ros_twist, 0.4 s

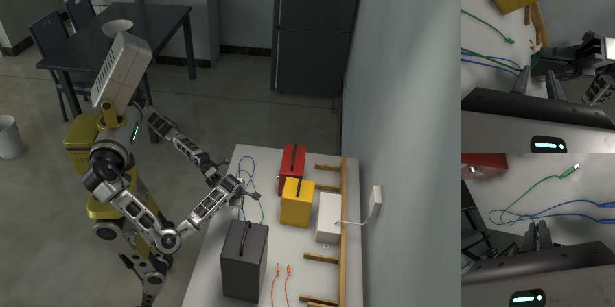R 498 -56 129, 17 45 -88, -7 -88 -47, 8. L 448 -19 121, 59 -78 -21, -27 -43 86, 32. Base. Camera 516 -1072 1274, -4 75 -66, 100 3 -3

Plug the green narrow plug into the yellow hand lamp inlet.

right_twist: {linear: {x: 0.000, y: 0.000, z: 0.000}, angular: {x: 0.00, y: 0.00, z: 0.00}}
right_gripper: {position: 0.000}
left_twist: {linear: {x: 0.042, y: -0.028, z: -0.035}, angular: {x: -0.04, y: -0.47, z: -0.25}}
left_gripper: {position: 0.032}
cmd_vel: {linear: {x: 0.000, y: 0.000}, angular: {z: 0.000}}
